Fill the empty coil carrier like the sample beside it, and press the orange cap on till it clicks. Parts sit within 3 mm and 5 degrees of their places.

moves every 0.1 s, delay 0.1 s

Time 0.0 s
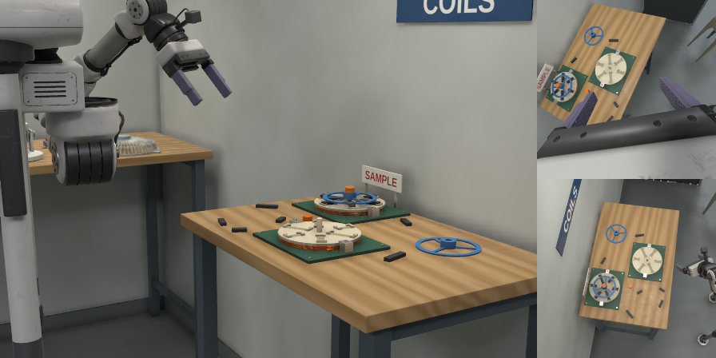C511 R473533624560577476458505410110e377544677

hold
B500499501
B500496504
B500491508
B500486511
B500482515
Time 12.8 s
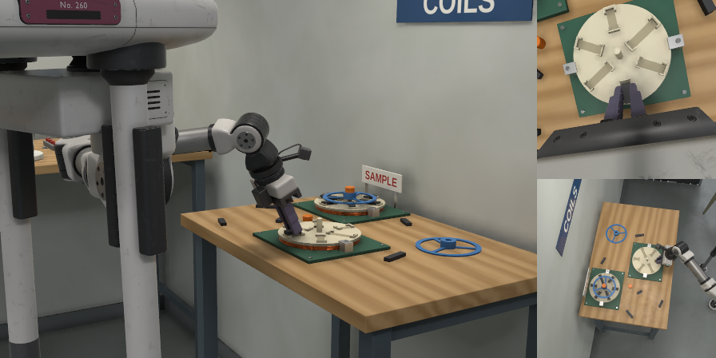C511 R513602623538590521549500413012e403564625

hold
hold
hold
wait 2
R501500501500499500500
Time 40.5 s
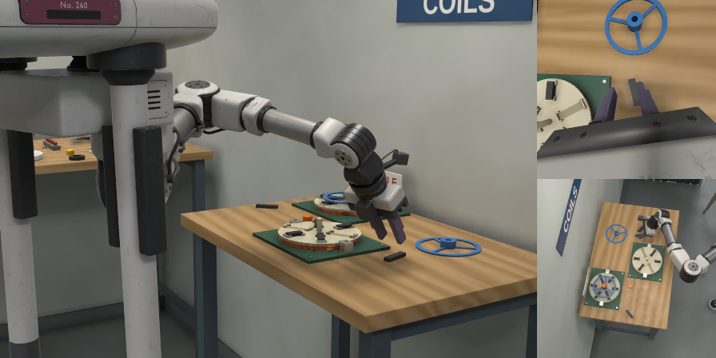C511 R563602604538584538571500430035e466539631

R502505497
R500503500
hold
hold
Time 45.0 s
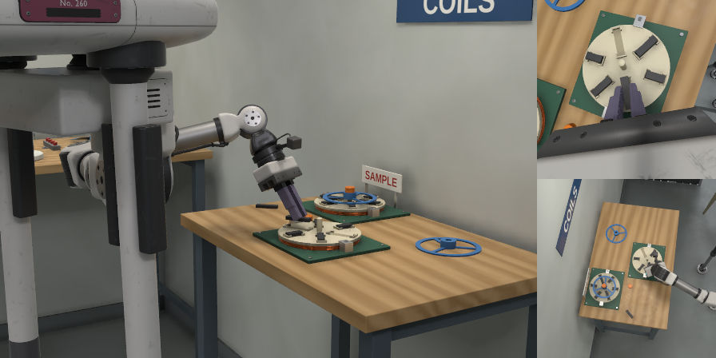C511 R517599636545585473450500413012e405568625

hold
R500504500
R499508499
R499509500500501500500
R500508500
R500506500
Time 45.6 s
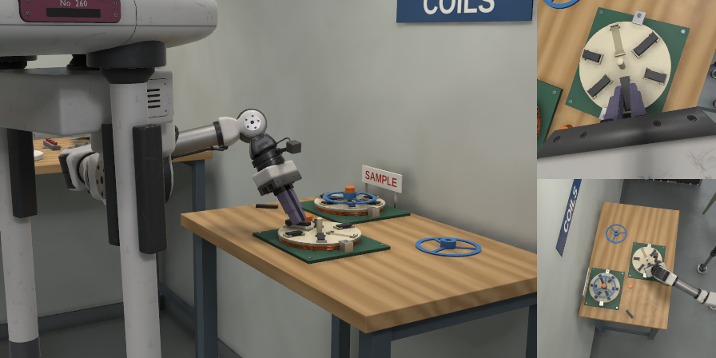C511 R516602636545585473449500414012e405570625

R500504500
hold
R500501500
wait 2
R500501500500500500515
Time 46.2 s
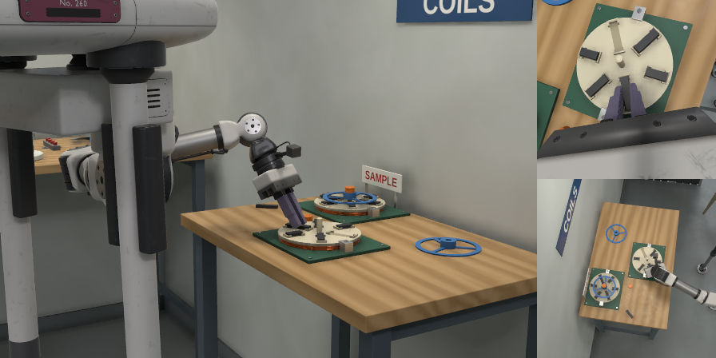C511 R516603636545585473449500414012e405570625

hold
hold
hold
hold
hold
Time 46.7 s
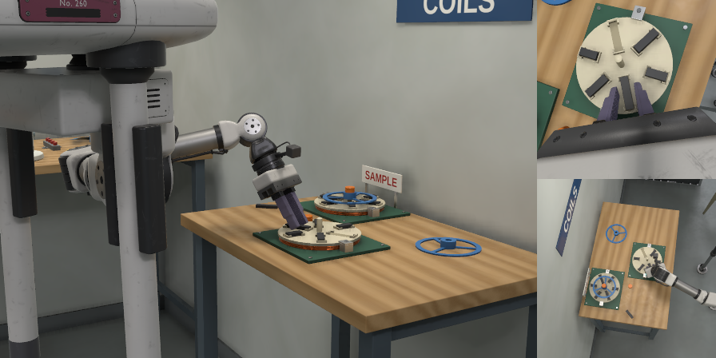C511 R516603636545585473449500414027e405570625

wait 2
R500494502
R499488506500500500509
R496487518500499500500
R493491532500497499500
R490495542500495499500
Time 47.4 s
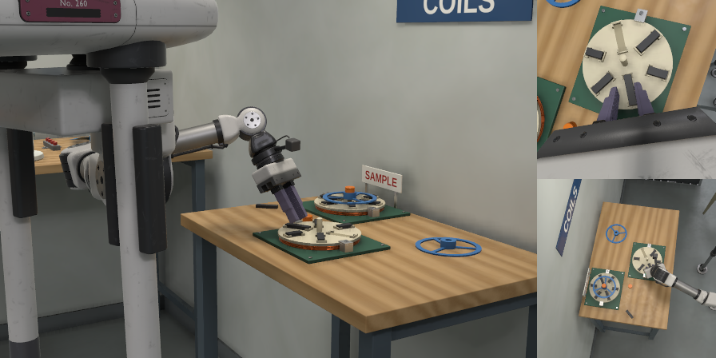C511 R515599641545585474450500413036e406568626

R489496546500494499500
R489497548500493499500
R489499549500493499500
R489502549500494499500
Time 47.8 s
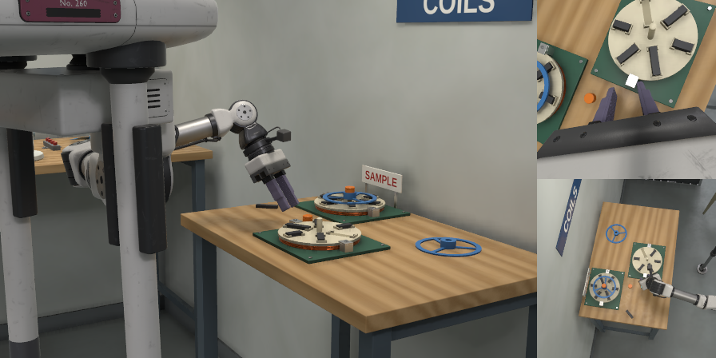C511 R511598660549584477458500409036e407567627

R489503548500494499500
R489503548500494499500
R489504548500494499500
R489505548500493499500
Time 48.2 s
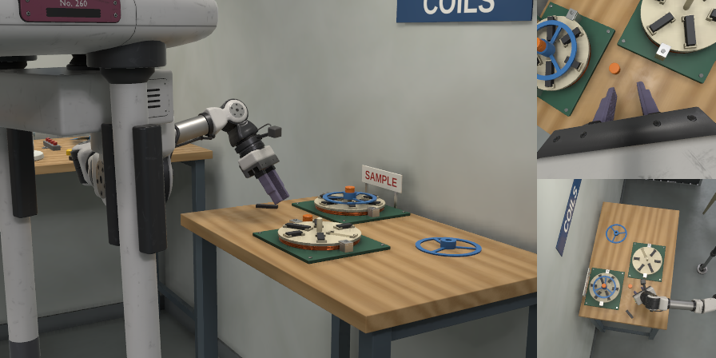C511 R506599681552583481466500406036e414567629

R489506548500493499500
R490507546501494500500
R491507542501494500500
R493506533500495499500
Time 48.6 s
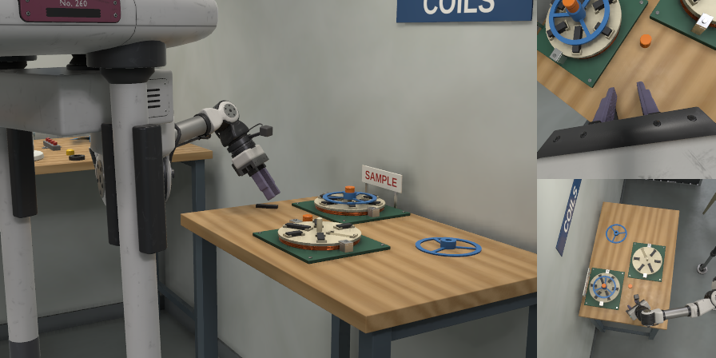C511 R501601700555583485474500403036e424565633

R495506523500496499500
R498506512501497500500
R499505504
R500503500
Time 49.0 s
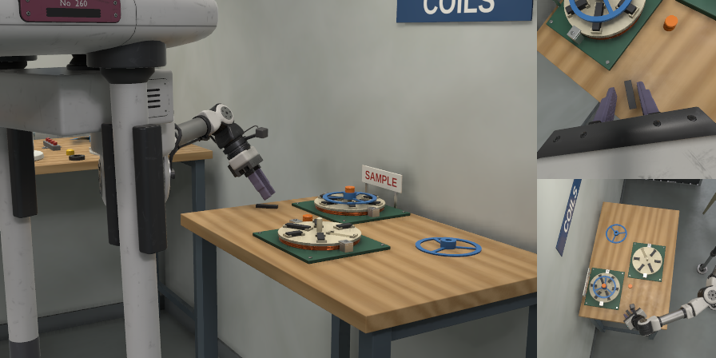C511 R500604708556582488479500402036e428565634

hold
hold
hold
hold
R499506498
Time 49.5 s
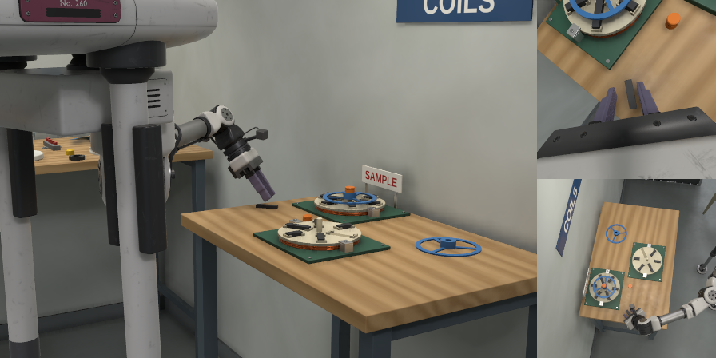C511 R500604708556582488480500402036e428565633

R498511497
R498512497499500499500
R499509499
R499505500500500500500
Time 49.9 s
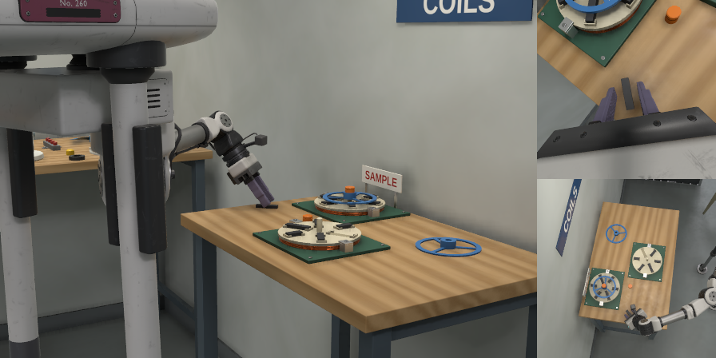C511 R499609707557582488480500402036e427568633

hold
R500500500
R500500500500500500464
hold
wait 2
